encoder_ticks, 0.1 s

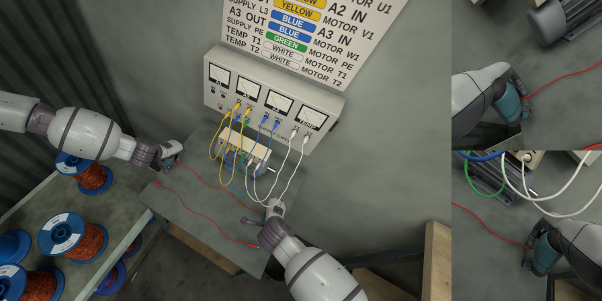R joints 85 54 -97 112 26 -58 80, 664 -203 -2, 1 0 -100, 100 1 1, 0, tips 24 44 132, 28 71 134, 8 54 89. L joints 106 54 -123 109 28 -47 90, 672 257 -2, 0 0 -100, -100 1 0, 0, tips 24 -44 132, 28 -71 134, 9 -54 88. Torso joints 504. Base. Camera 336 -116 879, 49 20 -85, 49 -87 8
3011,2661,944,3318,2338,1383,2960,0,24,44,132,28,71,134,8,54,89,3248,2664,644,3294,2361,1518,3070,0,24,-44,132,28,-71,134,9,-54,88,504,0,0,2048

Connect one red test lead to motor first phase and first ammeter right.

3010,2660,943,3318,2339,1382,2959,0,24,49,131,28,67,133,9,54,85,3249,2664,644,3295,2364,1517,3069,0,25,-47,130,28,-68,133,9,-54,84,504,0,0,2048
